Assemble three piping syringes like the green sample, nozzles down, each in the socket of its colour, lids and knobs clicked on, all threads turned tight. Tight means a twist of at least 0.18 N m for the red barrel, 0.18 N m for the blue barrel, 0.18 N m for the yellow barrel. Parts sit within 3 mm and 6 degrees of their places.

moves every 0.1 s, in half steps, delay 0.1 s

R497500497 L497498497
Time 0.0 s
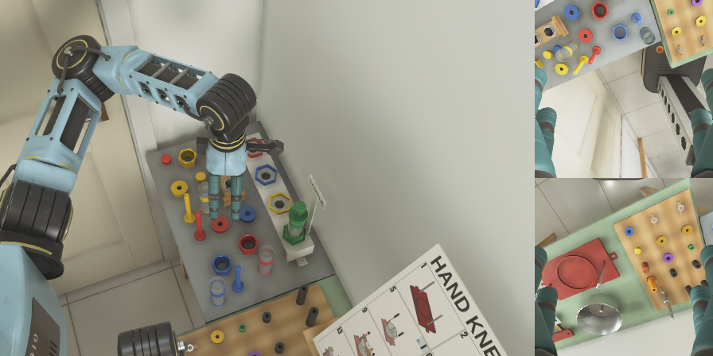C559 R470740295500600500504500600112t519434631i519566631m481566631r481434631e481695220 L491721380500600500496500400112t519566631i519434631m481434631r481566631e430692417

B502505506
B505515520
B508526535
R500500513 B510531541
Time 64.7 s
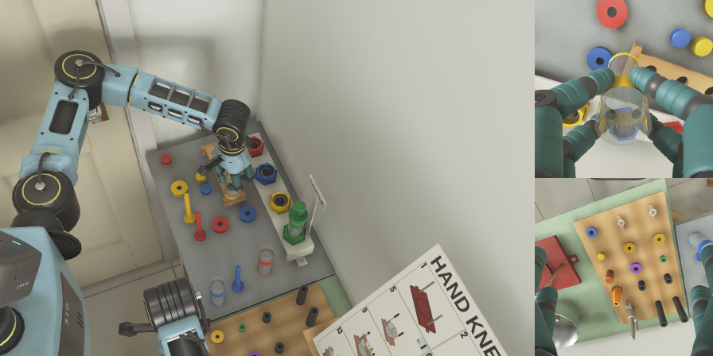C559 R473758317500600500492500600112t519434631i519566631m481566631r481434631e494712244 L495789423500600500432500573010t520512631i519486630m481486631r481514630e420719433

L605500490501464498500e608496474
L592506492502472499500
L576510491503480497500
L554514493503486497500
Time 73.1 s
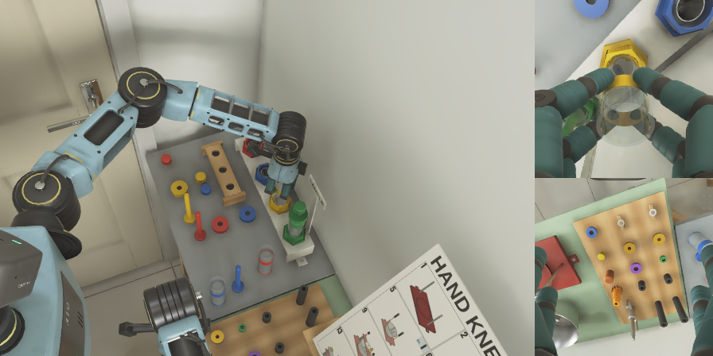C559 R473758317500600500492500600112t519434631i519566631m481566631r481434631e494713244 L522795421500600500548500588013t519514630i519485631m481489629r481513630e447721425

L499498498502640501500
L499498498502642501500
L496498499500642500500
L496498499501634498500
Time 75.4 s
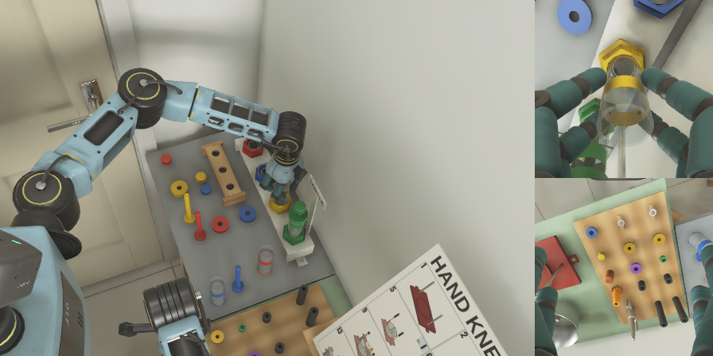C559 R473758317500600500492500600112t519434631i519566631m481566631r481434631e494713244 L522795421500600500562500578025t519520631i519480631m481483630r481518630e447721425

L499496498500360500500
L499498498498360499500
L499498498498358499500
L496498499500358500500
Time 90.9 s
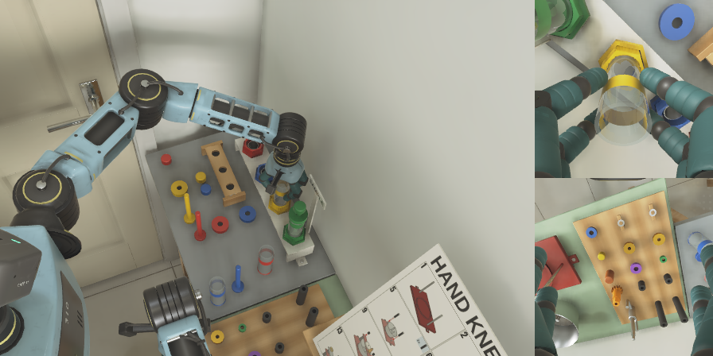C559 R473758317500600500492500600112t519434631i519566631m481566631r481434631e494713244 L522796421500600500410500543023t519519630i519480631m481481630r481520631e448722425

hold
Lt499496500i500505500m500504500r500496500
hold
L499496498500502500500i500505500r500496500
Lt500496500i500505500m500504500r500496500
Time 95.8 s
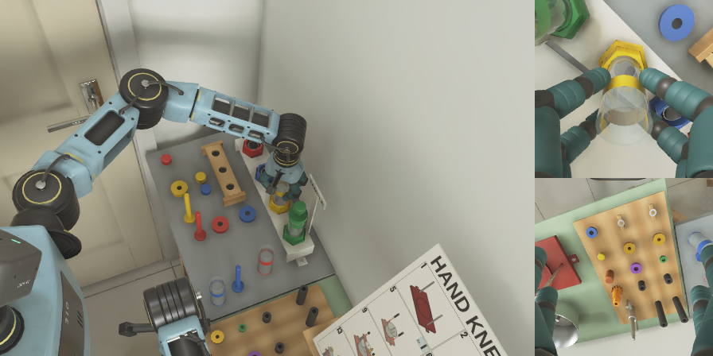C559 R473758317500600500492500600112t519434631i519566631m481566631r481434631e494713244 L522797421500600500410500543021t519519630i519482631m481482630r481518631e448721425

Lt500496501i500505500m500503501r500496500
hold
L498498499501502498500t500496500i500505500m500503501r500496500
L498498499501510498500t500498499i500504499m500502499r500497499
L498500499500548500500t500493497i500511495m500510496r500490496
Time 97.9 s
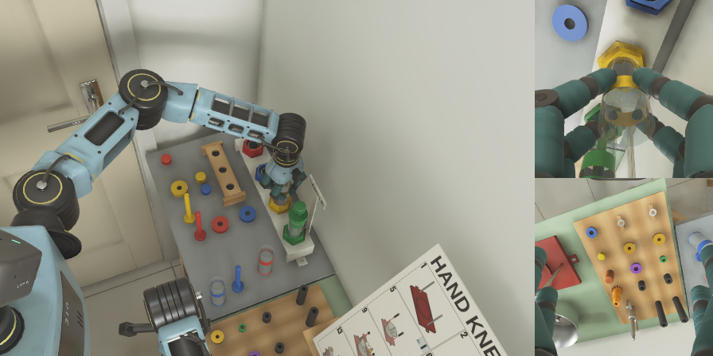C559 R473758317500600500492500600112t519434631i519566631m481566631r481434631e494713244 L522797421500600499581500558011t519514630i519487630m481487630r481515630e447722425

L499498498502566499500t499492497i500514494m500511495r500486495e507494498
L499498498501564498500t499491497i500516493m500513495r500484494
L498498499500562500500t499490496i500518492m500514494r500483493
L499498498500484500500
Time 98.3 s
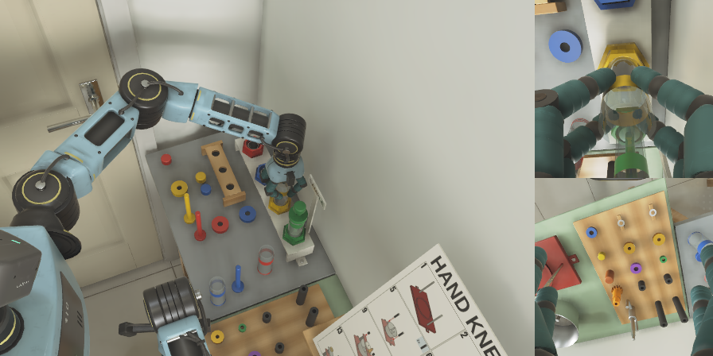C559 R473758317500600500492500600112t519434631i519566631m481566631r481434631e494713244 L522797421500600500597500523010t521512630i519486631m481489629r481515630e448721425

L499498498
hold
hold
hold
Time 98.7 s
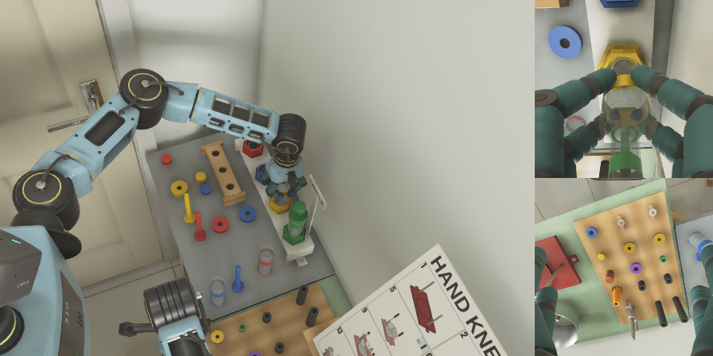C559 R473758317500600500492500600112t519434631i519566631m481566631r481434631e494713244 L522797421500600500594500534010t521512630i519487630m481490629r481513630e448721425

L496500499500502500500t499492497i500516493m500511495r500486494
L498502499t499500499i500506497m500501499r500496498
L498504499t499511501i500492500m500488502r500509501
L499506498t499516501i500485501m500482502r500516501
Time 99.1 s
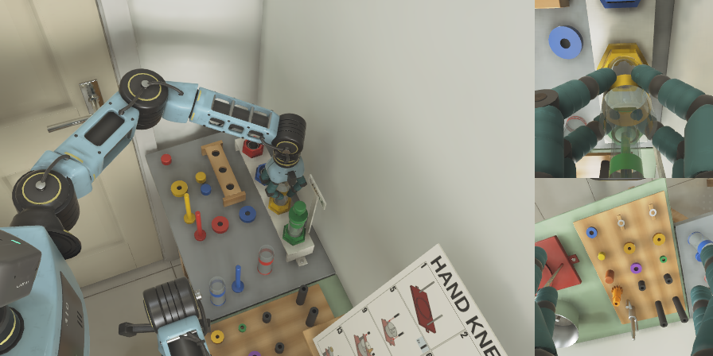C559 R473758317500600500492500600112t519434631i519566631m481566631r481434631e494713244 L522797421500600500594500534011t521514630i519486630m481489629r481514630e448721425

Lt499516501i500483501m500481502r500516501
Lt498509501m500488501
Lt498503500i500495500m500495500r500505500
L497494497t499500500i500499500m500499500r500501500
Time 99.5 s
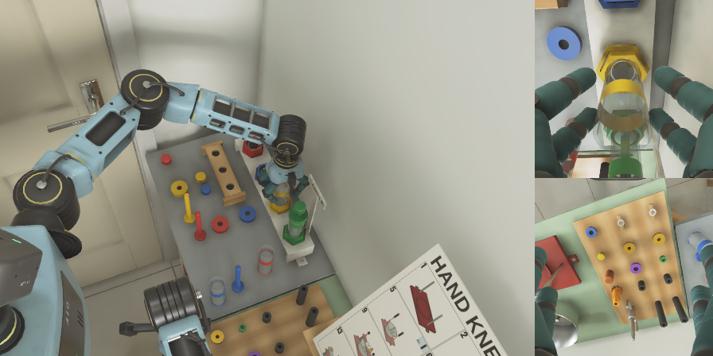C559 R473758317500600500492500600112t519434631i519566631m481566631r481434631e494713244 L522798421500600500594500534043t520530631i519471631m481471631r481529631e448722425

L497480497i500501500
L499462498t500499500
L499432498
L499406498502498501500
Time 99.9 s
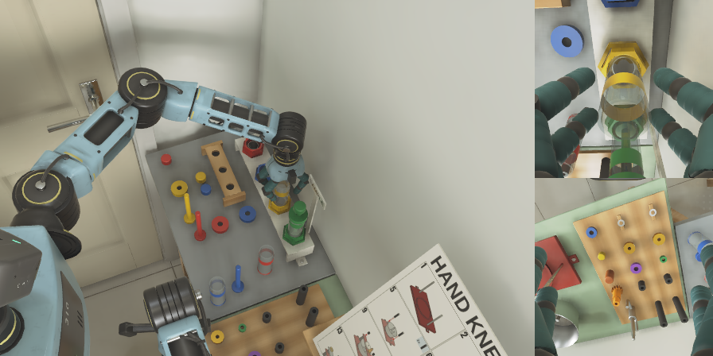C559 R473758317500600500492500600112t519434631i519566631m481566631r481434631e494713244 L522794421500600500594500534043t519529631i519471631m481471631r481530631e447721425

L497384495500496500500
L495372490500494500500
L494366479499488502500
L491372468499476502500
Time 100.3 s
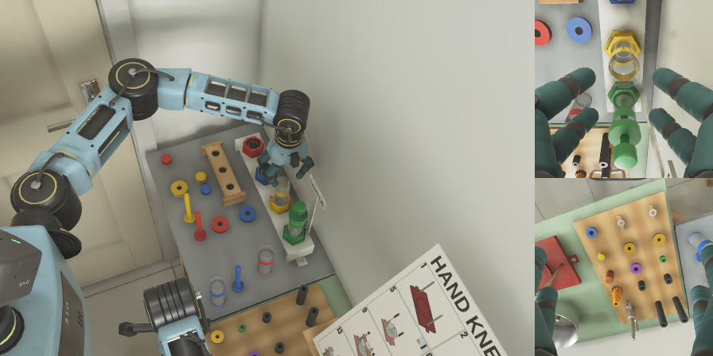C559 R473758317500600500492500600112t519434631i519566631m481566631r481434631e494713244 L522775420501600500593499536042t519529631i519471631m481471631r481529631e445716426

L487408446499448502500
L481448425499418502500
L478488414499396502500
L478512414499388502500e507496496
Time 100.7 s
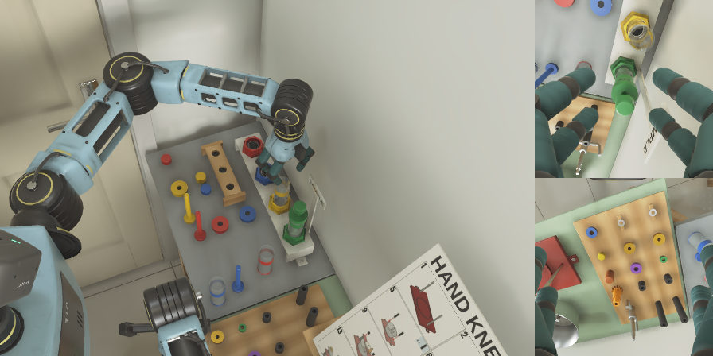C559 R473758317500600500492500600112t519434631i519566631m481566631r481434631e494713244 L520760411501600501575499566042t519529631i519471631m481471631r481529631e444712426

L477534416498384501500
L477548416498384499500
L477568418498388499500
L477586418498396499500
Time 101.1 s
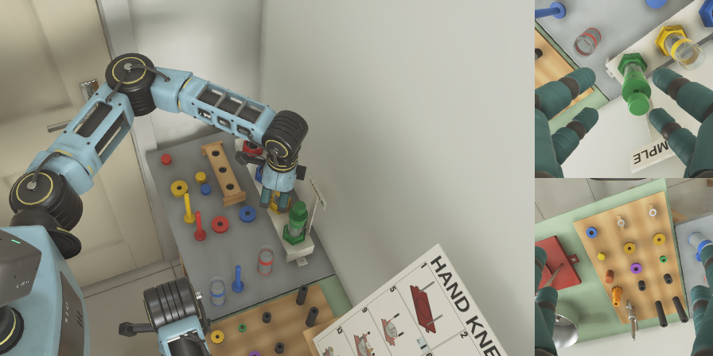C559 R473758317500600500492500600112t519434631i519566631m481566631r481434631e494713244 L516766397500600501516499599042t519529631i519471631m481471631r481529631e445712426

L480602427498416501500
L483610438498438501500
L486606456498462499500e520524489
L490594472498478499500e516524490
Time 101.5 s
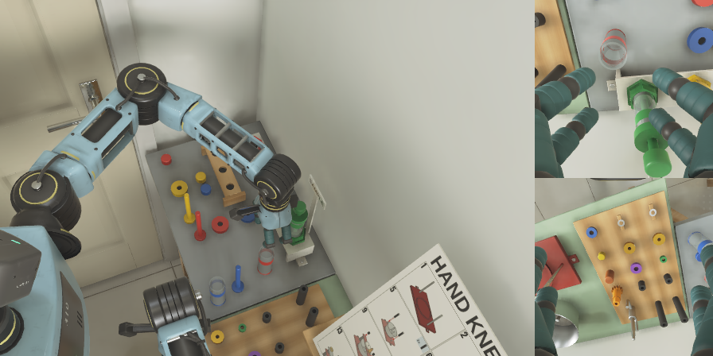C559 R473758317500600500492500600112t519434631i519566631m481566631r481434631e494713244 L514784385499600501469499595042t519529631i519471631m481471631r481529631e449717424

L493572483e513520491
L494552492
L497528495
L497512497
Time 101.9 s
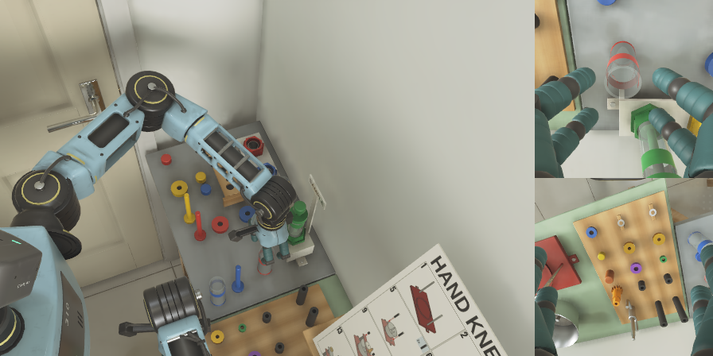C559 R473758317500600500492500600112t519434631i519566631m481566631r481434631e494713244 L513796382499600500462499593042t519529631i519471631m481471631r481529631e451720423

hold
hold
hold
L499522498t500495500i500505500m500505500r500495500
L501544498500498500500
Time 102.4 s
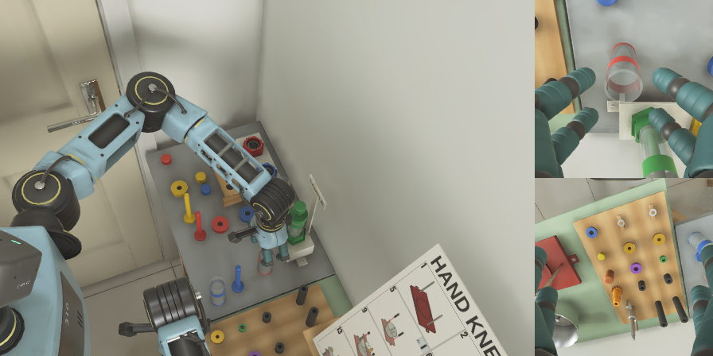C559 R473758317500600500492500600112t519434631i519566631m481566631r481434631e494713244 L513797382500600500462500593042t519529631i519471631m481471631r481529631e451721423

L501558498t500495500i500505500m500505500r500495500
L498556499t500495500i500505500m500505500r500495500
L496544499t500495500i500505500m500505500r500495500
L497530497t500495500i500505500m500505500r500495500
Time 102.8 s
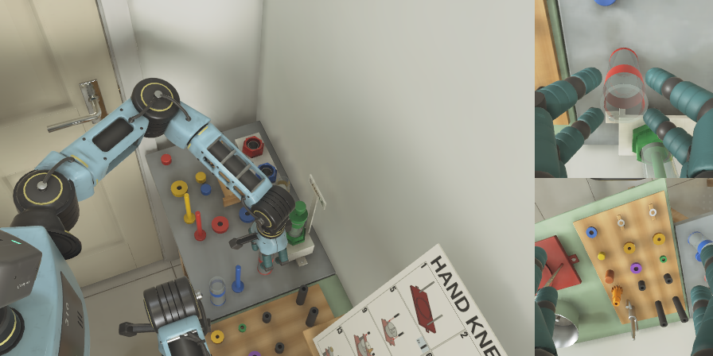C559 R473758317500600500492500600112t519434631i519566631m481566631r481434631e494713244 L513806382499600500462499592030t519523631i519476631m481476631r481524631e453724421

L497518497t500495500i500505500m500505500r500495500
L499508498t500495500i500505500m500505500r500495500
Lt500495500i500505500m500505500r500495500
Lt500495500i500505500m500505500r500495500
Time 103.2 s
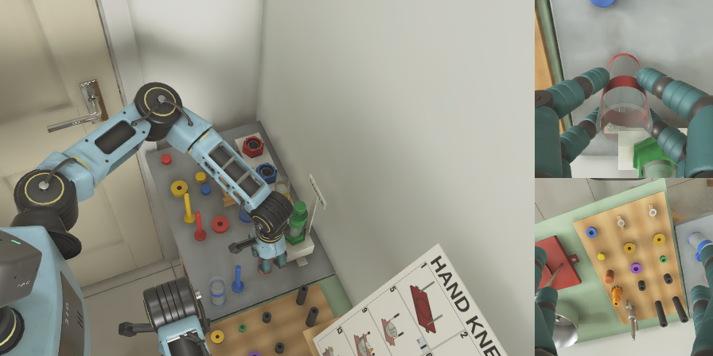C559 R473758317500600500492500600112t519434631i519566631m481566631r481434631e494713244 L513810382499600500462500592018t519517631i519482631m481482631r481518631e454726421

Lt500499500i500501500m500501500r500499500
L498498499t500496498i500506498m500506498r500494498
L498488499t500493496i500512495m500512495r500489495
L498474501t500490496i500515494m500515494r500485494
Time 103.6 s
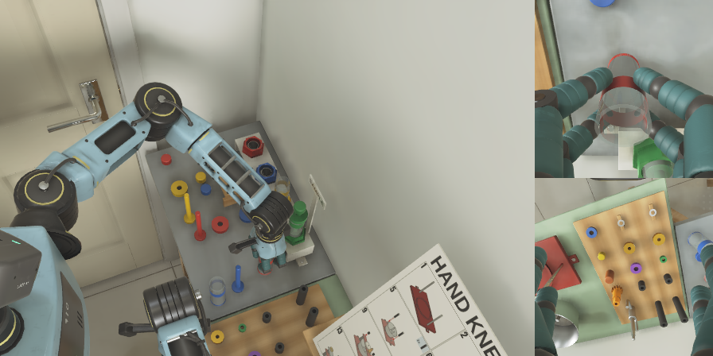C559 R473758317500600500492500600112t519434631i519566631m481566631r481434631e494713244 L513810382499600500462500592014t519514631i519484631m481484631r481516631e454726421

L497450510501498498500
L496430522501494498500t499492497r500487495
L494414542500488500500t499493497
L493410565500480500500
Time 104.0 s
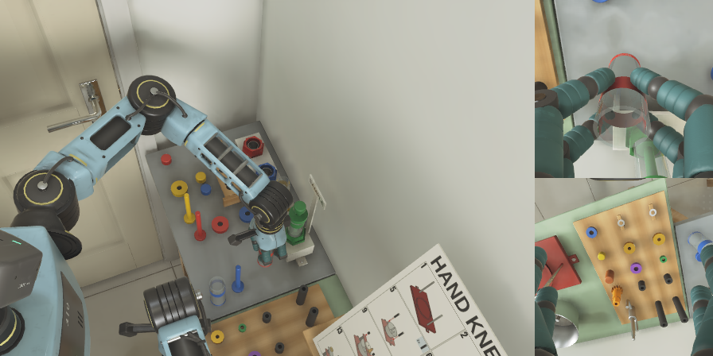C559 R473758317500600500492500600112t519434631i519566631m481566631r481434631e494713244 L513801385500600500460500592011t519512630i519486631m481485631r481515630e451723423

L491418585499472502500
L489430599499464502500
L488444609500454500500
L486456615502448501500e454484520
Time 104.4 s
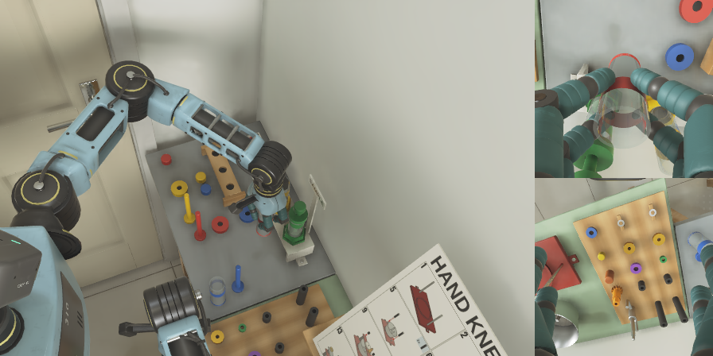C559 R473758317500600500492500600112t519434631i519566631m481566631r481434631e494713244 L511788400500600499444501583011t519513630i519486631m481485631r481515630e442719428

L487470619502442501500
L486480621502440501500
L486492621502438501500
L486498621502438501500
